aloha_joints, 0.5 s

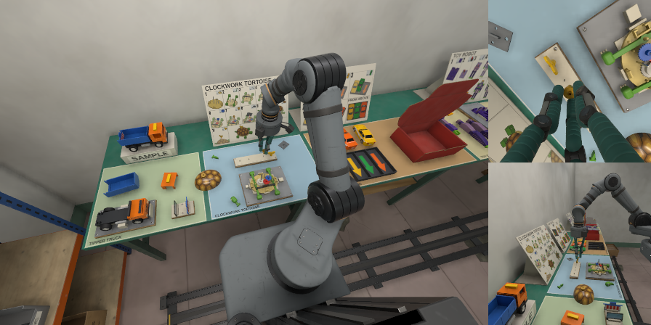R joints 50 -57 35 104 -12 47 -105, 535 -72 89, 1 0 -100, -98 -17 -1, 18. Torso joints 744. Base. Head -13 54. Camera 11 152 768, 57 -14 -81, -23 -97 0
[0.874, -1.003, 0.612, 1.808, -0.216, 0.829, -1.832, 0.14, 0.744, 0.000, 0.000, 0.000, -0.235, 0.950]

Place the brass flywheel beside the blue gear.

[0.968, -1.254, 0.369, 2.161, -0.184, 0.711, -1.127, 0.08, 0.743, 0.000, 0.000, 0.000, -0.234, 0.950]
